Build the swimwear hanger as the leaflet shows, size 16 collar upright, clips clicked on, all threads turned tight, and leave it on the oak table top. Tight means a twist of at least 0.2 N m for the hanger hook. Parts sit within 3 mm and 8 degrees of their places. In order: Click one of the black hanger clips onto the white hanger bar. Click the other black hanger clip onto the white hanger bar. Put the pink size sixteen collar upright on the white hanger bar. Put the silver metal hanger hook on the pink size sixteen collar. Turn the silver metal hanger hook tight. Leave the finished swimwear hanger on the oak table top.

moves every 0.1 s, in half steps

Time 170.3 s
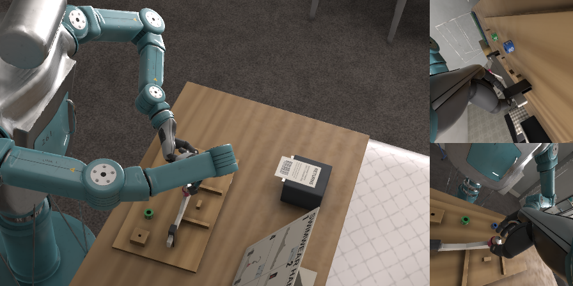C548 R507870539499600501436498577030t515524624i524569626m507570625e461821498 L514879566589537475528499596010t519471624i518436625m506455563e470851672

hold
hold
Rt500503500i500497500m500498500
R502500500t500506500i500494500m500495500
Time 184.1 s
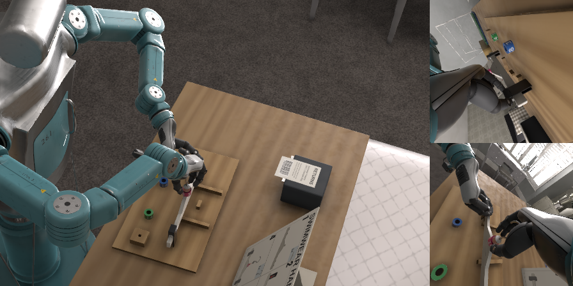C548 R508870538499600499566501576030t515524624i524570626m506570625e447812466 L514879566589537475528499596010t519471624i518436625m506455563e470850672

R500500502502418500500
R500502500500410500500
R500502500500400500500
R500502502500392500500
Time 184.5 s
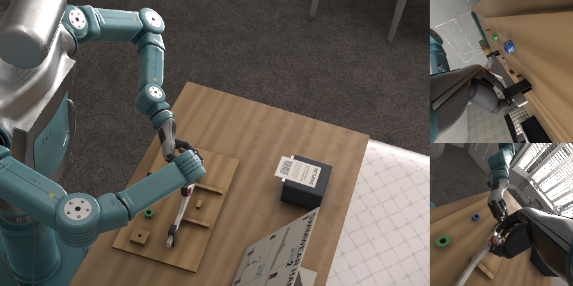C548 R508870538499600500507500600030t515524624i524570626m506570625e452821473 L514879566589537475528499596010t519471624i518436625m506455563e470850672

R500502502500386500500
R500502502500400500500
R498500502498424500500
R500500498498456498500 L500506500
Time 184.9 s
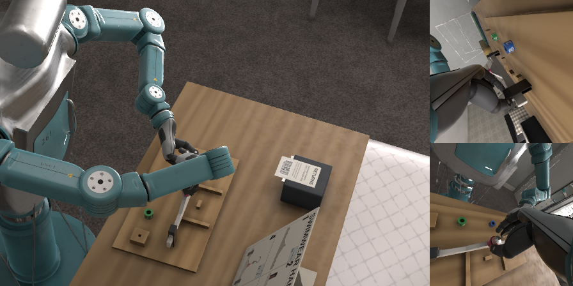C548 R508870539499600501446499584030t515524624i524570626m506570625e460822495 L514879566589537475528499596010t519471624i518436625m506455563e470850672

R500500498
R502502498496496500500 L500508500
hold
hold
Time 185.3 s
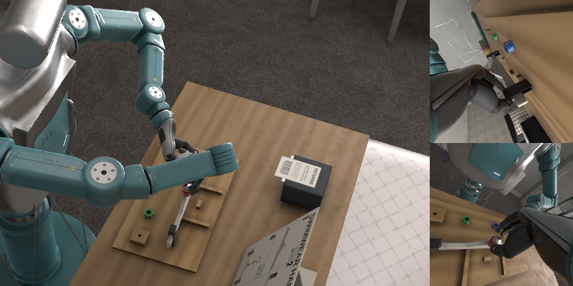C548 R507870539499600500435500576030t515524624i524570626m506570625e461821499 L514879566589537475528499596010t519471624i519436625m506455563e470850672

R500500500
hold
hold
Rt500504500i500494499m500496500
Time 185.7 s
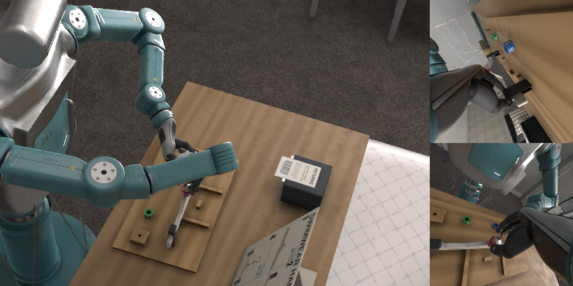C548 R507870539500600500435500576030t515524624i524570626m506570625e461821499 L514879566589537475528499596010t519471624i519436625m506455563e470850672

R502500498m500495500
Rt500504500i500494500m500495500
R502500500502500498500t500504500i500496500m500495500
R502500500i500496500m500495500
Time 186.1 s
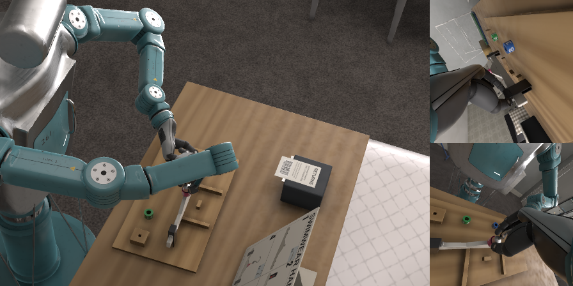C548 R508870539501600500435500576018t515529624i524562625m506563625e461821498 L514879566589537475528499596010t519471624i519436625m506455563e470850672

Rt500504500i500495500m500495500
Rt500498500i500496500m500495500
Ri500495500m500495500
Ri500500499m500495500
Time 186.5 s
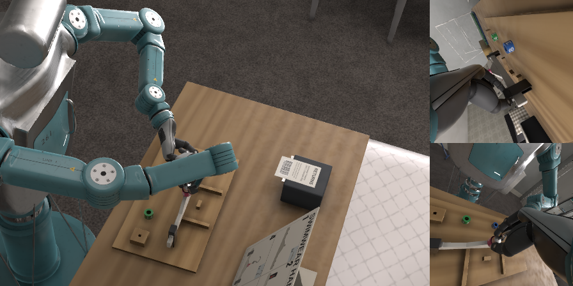C548 R508870539501600500435500576014t515528624i524558626m506558626e461821498 L514879566589537475528499596010t519471624i519436625m506455563e470850672

Rt500506499i500498499m500499499
R502500498500506500500t501513497i499496498m500497497
R502500498500518500500t501514497i499494499m500496497
R502500500500552500500t501511497i499494498m500494497e482502427
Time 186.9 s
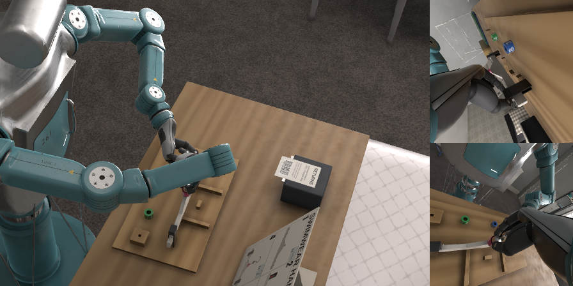C548 R508870538501600500443500582011t515531624i524558625m506558625e461822496 L514879566589537475528499596010t519471624i519436625m506455563e470851672

R502500500500586500500
R500500500500608502500t502511497i498494498e451498380 L500506500
R500500500502614500500t503513497i498493498m499493497
R500500500504606500500t503515495i498492497m499492496e453466416
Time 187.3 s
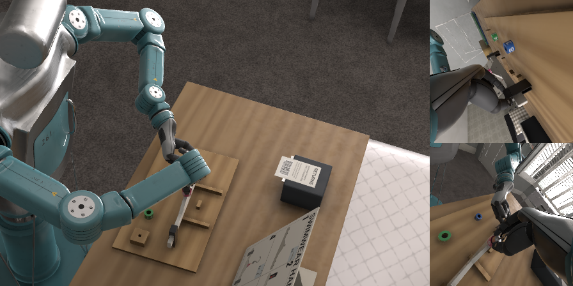C548 R508870538501600499515501599011t514532624i524557625m506557625e452821474 L514879566589537475528499596010t519471624i519436625m506455563e470851672

R500500500504592500500
R500500500502584500500
R500500500502582500500
R500500500502580500500e493468495
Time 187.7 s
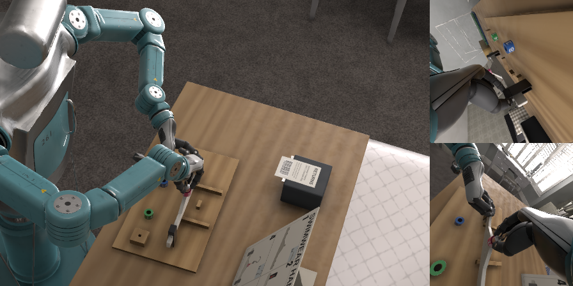C548 R508870538500600500569500572010t514532624i524557625m506557625e447811465 L514879566589537475528499596010t519471624i519436625m506455563e470851672

R502500500502580500500
R502500500500586500500
R502500500500594500500 L500508502
R502500500500602500500
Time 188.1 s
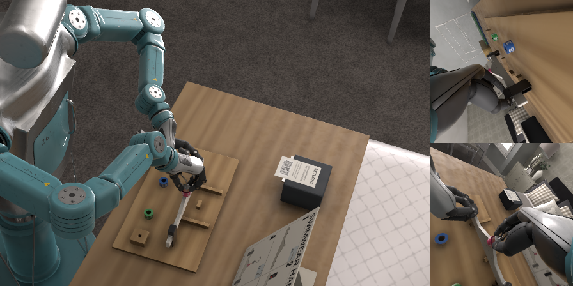C548 R508870538500600500599500517010t514532624i524557625m506557625e449808469 L514879566589537475528499596010t519471624i519436625m506455563e470851672

R502500500502612500500
R502500500500620500500e545504586
R500500500500622500500t504515495i498492497m500493497
R500500500500622500500e539512603
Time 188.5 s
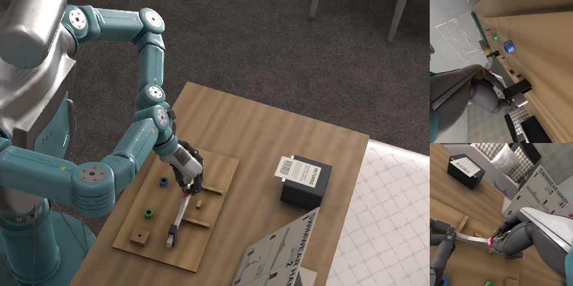C548 R508870538501600501578500437010t514532624i524557625m506557625e458810485 L514879566589537475528499596010t519471624i519436625m506455563e470850672

R498502500500622502500e531512603
R498500500498622502500
R498500502500622502500e514520599
R498502502500608502500e507504588
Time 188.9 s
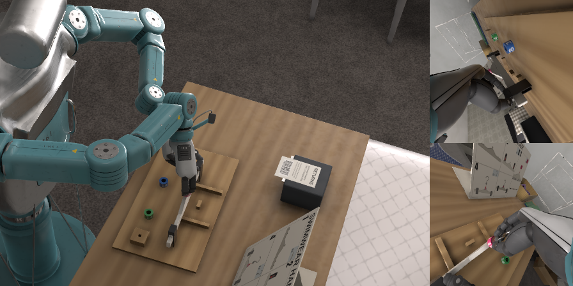C548 R508870538500600500512500401010t514532624i523557625m506557625e462814505 L514879566589537475528499596010t519471624i519436625m506455563e470851672

R498500502500584500500e501488568
R500500502500554500500
R500500500500524500500
Rt504513497m500494498 L500508500
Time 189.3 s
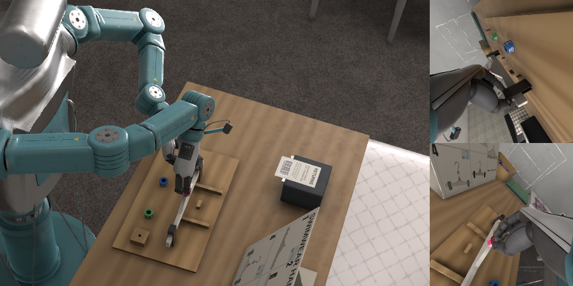C548 R507870538500600500469500405010t515532624i523557625m506557625e462813515 L514879566589537475528499596010t519471624i519436625m506455563e470851672

Rt504510498i499494498m500495499
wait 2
Rt503511497
Rt502508498i499495498m500497498
Rt501503499i500498499m500499499
R502502500500502500500t500499500i500501500m500501500
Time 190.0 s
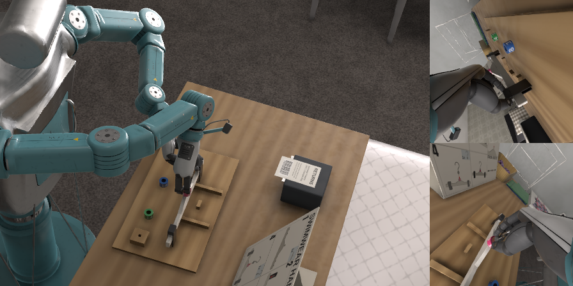C548 R507870538500600500470500405011t515531624i524557625m507557625e462813515 L514879566589537475528499596010t519471624i519436625m506455563e470851672

Rt500499500i500501500m500501500
R502500500500498500500t500498500i500502500m500502500
R500500500500488500500t500498500i500502500m500502500
R500502500500474500500t500496500i500506500m500506500
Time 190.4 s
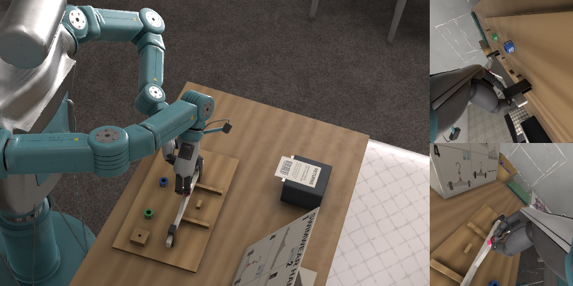C548 R507870538500600500472500404016t515529624i524560625m507560626e462813514 L514879566589537475528499596010t519471624i519436625m506455563e470851672

R502502500500446500500t500498500m500506500
R502500500500420502500t500501500e498492440 L500506500
R504498500500406500500
R504500500502402500500t500501500
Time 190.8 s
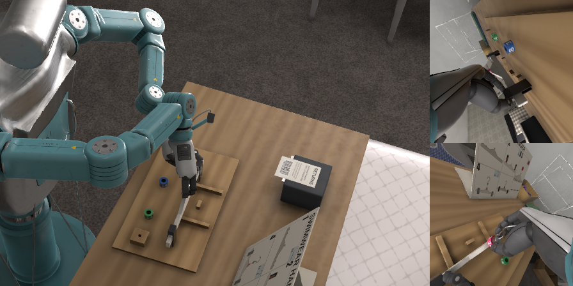C548 R508870538500600500523500403022t515528624i524565625m507566626e462811504 L514879566589537475528499596010t519471624i519436625m506455563e470851672

R502500500500402500500e484472425
R500500500500402500500
R500500502500402500500
R500500500500404500500
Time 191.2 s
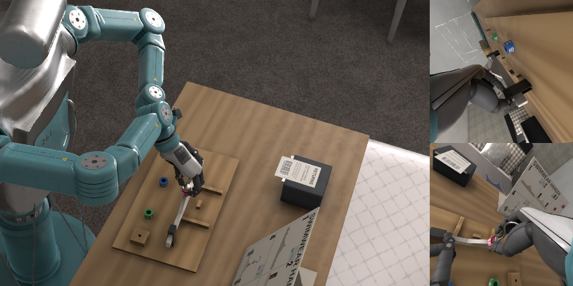C548 R508870538500600500576500435022t515528624i524565625m507566626e458806487 L514879566589537475528499596010t519471624i519436625m506455563e470851672

R500500500502404502500
R502502500502402502500 L500508502
R502502500502402500500e463504433
R502500502502404500500
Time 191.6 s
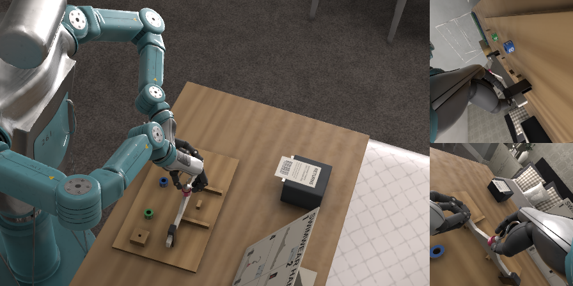C548 R508870538500600500600500509022t515528624i524565625m507566626e451807472 L514879566589537475528499596010t519471624i519436625m506455563e470851672

R502500502502410500500
R502502500502414502500
R502500498500418502500
R502500500502422500500
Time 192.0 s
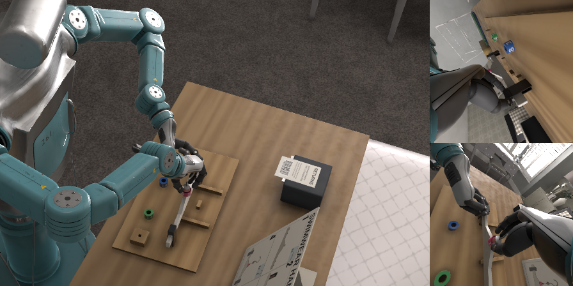C548 R508870539499600500579501561022t515528624i524565625m507566626e447808466 L514879566589537475528499596010t519471624i519436625m506455563e470851672

R502500502502420500500e509554507
R502502500500412500500
R500498500500410500500
R498488500502428500500
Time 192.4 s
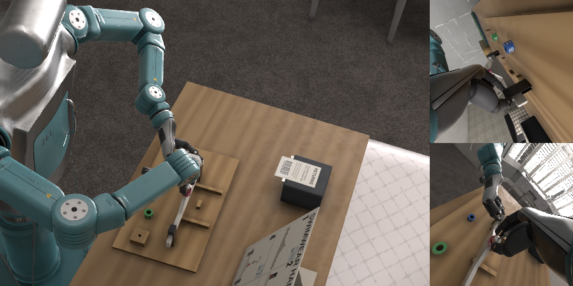C548 R508870539499600500523500597022t515528624i524565625m507566626e450819470 L514879566589537475528499596010t519471624i519436625m506455563e470850672

R498478500502452500500
R498468500500476498500 L500506500
R498460500
R498456498498500500500
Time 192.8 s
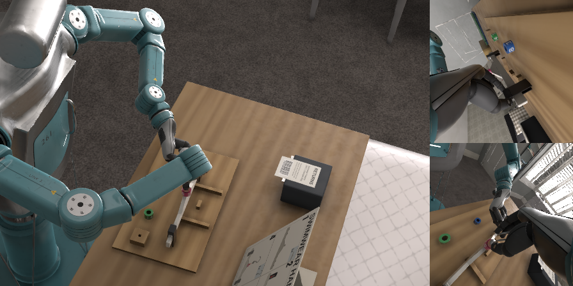C548 R507865539500600501501499600022t515528624i524565625m507566626e452818474 L514879566589537475528499596010t519471624i519436625m506455563e470850672

R498458498
R498466498
R500476498
R500488500
